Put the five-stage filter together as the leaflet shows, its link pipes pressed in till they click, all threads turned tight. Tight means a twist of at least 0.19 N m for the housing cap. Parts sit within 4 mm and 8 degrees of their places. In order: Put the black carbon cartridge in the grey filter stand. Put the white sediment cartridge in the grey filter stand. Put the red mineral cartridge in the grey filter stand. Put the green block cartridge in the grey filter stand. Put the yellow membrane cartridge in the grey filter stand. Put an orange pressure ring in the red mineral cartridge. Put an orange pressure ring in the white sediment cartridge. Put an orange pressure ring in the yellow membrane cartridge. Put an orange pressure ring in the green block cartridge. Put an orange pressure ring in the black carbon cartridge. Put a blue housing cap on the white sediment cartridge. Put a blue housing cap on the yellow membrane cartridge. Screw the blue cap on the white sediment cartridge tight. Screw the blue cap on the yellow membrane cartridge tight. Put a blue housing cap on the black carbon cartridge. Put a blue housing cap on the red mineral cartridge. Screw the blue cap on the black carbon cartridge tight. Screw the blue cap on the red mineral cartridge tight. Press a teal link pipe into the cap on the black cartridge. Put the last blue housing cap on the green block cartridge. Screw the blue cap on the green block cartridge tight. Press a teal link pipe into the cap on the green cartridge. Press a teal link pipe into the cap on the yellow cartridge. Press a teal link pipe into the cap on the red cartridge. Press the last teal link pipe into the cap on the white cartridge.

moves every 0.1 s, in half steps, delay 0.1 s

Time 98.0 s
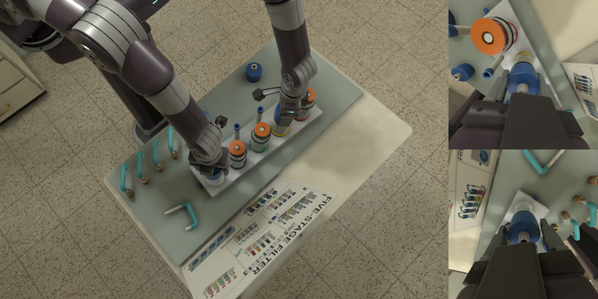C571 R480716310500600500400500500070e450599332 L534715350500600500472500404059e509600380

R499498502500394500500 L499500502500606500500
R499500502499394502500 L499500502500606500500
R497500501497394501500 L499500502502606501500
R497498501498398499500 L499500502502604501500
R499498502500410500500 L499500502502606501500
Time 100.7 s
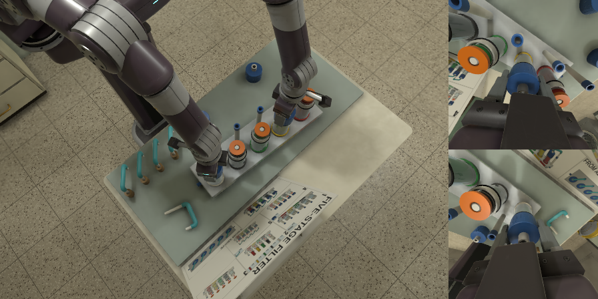C571 R480716310500600500484500401058e449599332 L534715350500600500554500584062e509600380

R497498501500576500500 L499498502500470500500
R497498501500590500500 L497500503501442498500
R499498504502596501500 L497500503503418499500
R499498504503598499500 L497498501500402500500
R499498504501598498500 L497498501500396500500
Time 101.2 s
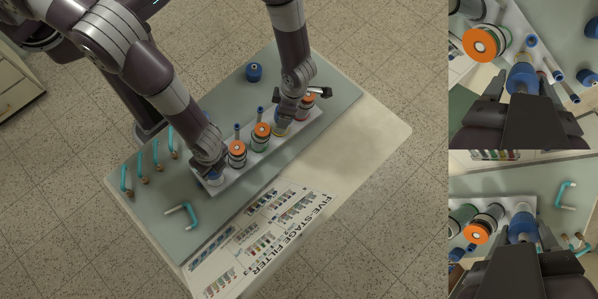C571 R480716310500600500418500442058e450599332 L534716350500600501508499600071e509600380

R499498504501598498500 L499498502500394500500
R499498504501598498500 L499498502501394498500
R499498504501598498500 L497498503501394498500
R499498504501598498500 L497498503500394500500
R501498504501594496500 L497498501500396500500
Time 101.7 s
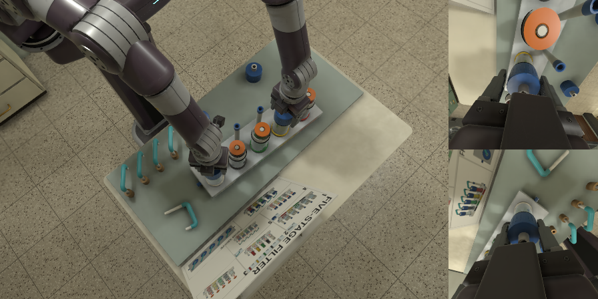C571 R480716310499600500405499531058e450599332 L534716350500600500420500560071e509600380

R501498504501584496500 L499498502500394500500
R501498503501568498500 L499498504500394500500
R501498503501542498500 L499498504501394498500
R501498503499520497500 L499498502501394498500
L497498501500396500500
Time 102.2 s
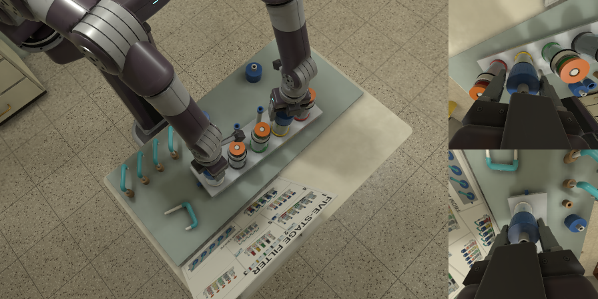C571 R480716310499600500439499579058e450599332 L534715350500600500406501465071e509601380

R501498503499504497500 L497498501500398500500
L499498502500410500500
L499498502498430499500
L499498502498460499500
L499498502500486500500
